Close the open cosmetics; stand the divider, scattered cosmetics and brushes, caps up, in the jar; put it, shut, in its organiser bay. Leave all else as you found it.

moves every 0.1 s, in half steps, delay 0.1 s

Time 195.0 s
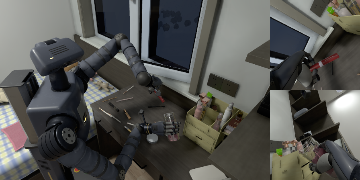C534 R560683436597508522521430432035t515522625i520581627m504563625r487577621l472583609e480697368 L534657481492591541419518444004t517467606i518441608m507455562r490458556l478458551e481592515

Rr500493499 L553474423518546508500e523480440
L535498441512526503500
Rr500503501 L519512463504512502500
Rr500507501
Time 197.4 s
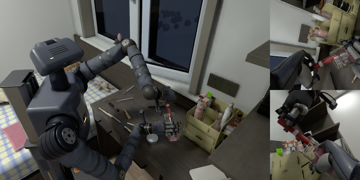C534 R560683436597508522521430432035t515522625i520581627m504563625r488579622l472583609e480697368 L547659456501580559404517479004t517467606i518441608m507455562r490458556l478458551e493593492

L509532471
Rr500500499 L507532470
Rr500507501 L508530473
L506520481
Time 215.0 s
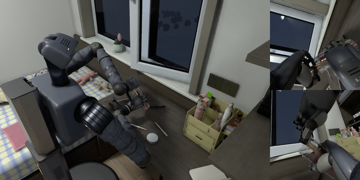C534 R512684502539528588574433489036t515522625i520581627m504564626r488579622l472583609e512696392 L497669502485573566421531448009t518470606i518438608m507455563r490457556l478459551e442606516

Rt499531493r500495499 Li499497500m500502507r500502506l500501503
Rr500504501 L497496503t499503500i499496500m500502508r500501504l501502506
R494498495500496500500r500507501 L486484511m500500506r500501506l501501504e484498517
R488496488500494500500r500504501 L469478521496500500500r500501505l501501504e467486529
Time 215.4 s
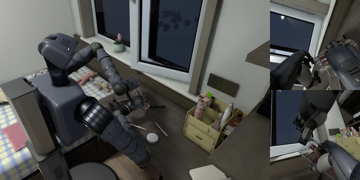C534 R512684502539528588574433489036t515522625i520581627m504564626r488574621l472583609e512696392 L497669502485573566421531448014t517474606i517433607m507457570r490459560l478460555e442606517

R481496483500490500500r500497499 L439498532478500495500m500499502r500502503e433490560
R476494480500484500500r500492499 L417526542461498489500r500500502e395510591
R473494477500480500500r500496499 L408554544449498486500r500500501e369538599
R472494474500478500500r500504501 L406574538444498483500e348560593
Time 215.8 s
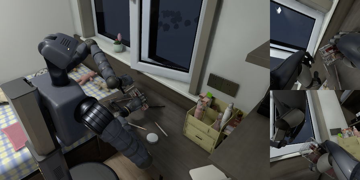C534 R508683499531528591575434495036t515521625i520581627m504564626r488575621l472583609e514695387 L485669508488583554422526443017t517476606i517431607m507456574r490460565l479461559e427605529

R474494475500480500500t500532492r500507501 L410584529442500482500e332568575
R477494478500484500500r500504500 L416588525444500483500e326572549
R481494483500490500500r500497499 L426590523450498484500e332572527
R485496489500492500500r500492499 L439586518458498485500e359562506
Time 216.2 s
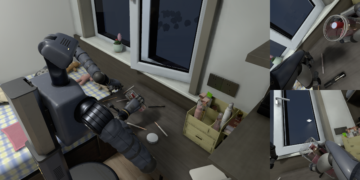C534 R501682493517528595575434506036t515522625i520581627m504564626r488579621l472583609e518691379 L464690515501600509425507434017t517476606i517431607m507456574r490460566l479461559e383624547

L458568510474500490500
Rt499531493r500504501l502493500 L477548503488500497500
R503500499r500508501 L491524500
Rr500505500 L500508500
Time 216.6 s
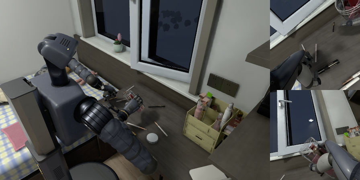C534 R500682492514528595574434508036t515522625i520581627m504564626r488576622l472582609e519690378 L456704516507599492425500433017t517476606i517431607m507456574r490460566l479461559e370631546

Rr500497499l501493501
Rr500492499
hold
Rr500504501l501492501
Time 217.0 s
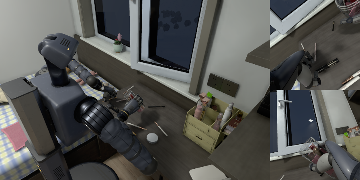C534 R500682492514528595574434508036t515521625i520581627m504564626r488575621l472582609e519690378 L457704516507599492426500433017t517476606i517431607m507456574r490460566l479461559e370631546

Rt500532492i500489500r500507501
Ri500490501r500505500
Rr500498499
Ri501489500m501490496r500492499
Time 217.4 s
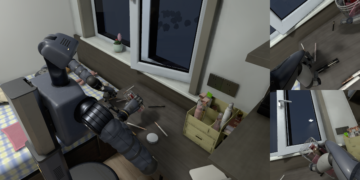C534 R500682492514528595574434508036t515522625i520582628m504563626r488579622l472582609e519690378 L457704516507599492426500433017t517476606i517431607m507456574r490460566l479461559e370631546

L500504500
Rr500503501l501493501 L500524500
Ri500488500m501489496r500508501l501492501 L500544500500502500500
Rt499531493i500490500m500490496r500505500l501493501 L502550501
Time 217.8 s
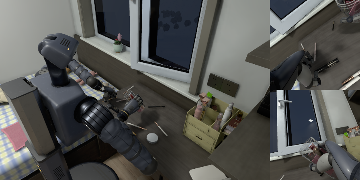C534 R500682492514528595574434508036t515522625i520582627m504563626r487574621l472582609e519690378 L457706516507599492426500433017t517476606i517431607m507456574r490460566l479461559e371632546

Rm500490496r500499500 L502546501e509524500
Rr500492499 L500536500e509516500
L500526500
Rr500503500 L500512500
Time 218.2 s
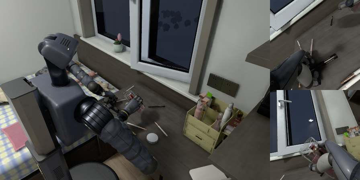C534 R500682492514528595574434508036t515521625i520582627m504563625r487576621l472582609e519690378 L457716516507599492425500434017t517476606i517431607m507456574r490460566l479461559e373638546

Ri501489500r500508501
Ri501490500r500505501
Rr500497499 L500500500500502500500t501495500i501505500
Rr500492499
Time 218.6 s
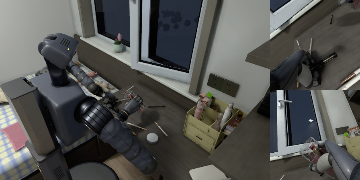C534 R500682492514528595574434508036t515521625i520581627m504563625r487579622l472582609e519690378 L457718516507599492425500434017t517476606i517431607m507456574r490460566l479461559e373639546

Rr500495499 Li501505500
Rr500504501 Li500505500
Ri500489500m501489496r500507501 Lt500499500i500505500
Ri500490500m501490496r500504500 Lt500498500i500505500
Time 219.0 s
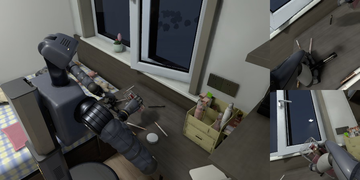C534 R500682492514528595574434508036t515521625i520581627m504563625r487575621l472582609e519690378 L457718516507599492424500435009t518471606i518437608m507456574r490460566l479461559e373638546

Rr500497499 Lt500497500i501505500
Rr500492499 Lt500500499i500501500
Lt501497498i501503497m500500499r500500499l500500499
Rr500504501 Lt501493497i501507496m500500497r500500497l500500497
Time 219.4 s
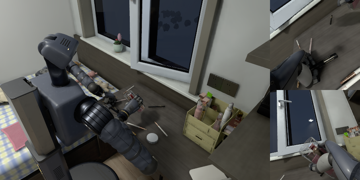C534 R500682492514528595574434508036t515521625i520581627m504563625r487575621l472582609e519690378 L457718516507599492424500435006t517470606i518441608m507456574r490460566l479461559e373638546

Rt500532492i501489500m500489496r500508501 Lt501491497i502508496l501500497
Ri501490500m500490496r500505500 Lt500493497m500500497r500500497
Rr500497499 Lt500492497i502510496m500500497r500500497l501499497
Rr501492499 Li501510495m500500497
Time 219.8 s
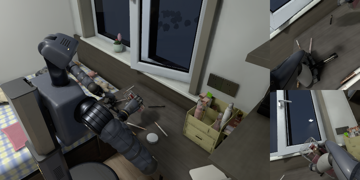C534 R500682492514528595574434508035t515522625i520581627m504563625r487579622l472582609e519690378 L457718516507599492424500435004t518468606i519441608m507456571r490460563l479461556e373638546

Lm500500497r500500497l500500498
R499500497500502500500t499531493r500504501 L500498500m500500497r500499497l500500498
R498500495500508500500m501489496r499508501 L500488500
R497502492500514500500m500490497r499505500 L500474500t501492496m500500497r500499498l500499498
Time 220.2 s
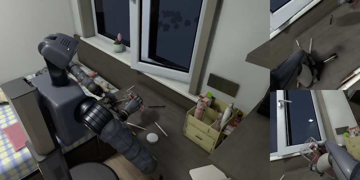C534 R500682492515528595575434508035t515522625i520581627m504563625r488574621l472582609e518691378 L457718516507599492424500435004t518467606i518441608m507456567r490460559l479461553e373638546

R495502491500522500500m500490496r500497499 L501458498
R496504489498530499500r501492499 L504442495501500503500e503464503
R494504489500538500500e448538538 L518416489509504513500m500499499r499499499l500499499e548440506
R494504489500542500500r500503501e439542547 L535394481521508527500e597416504
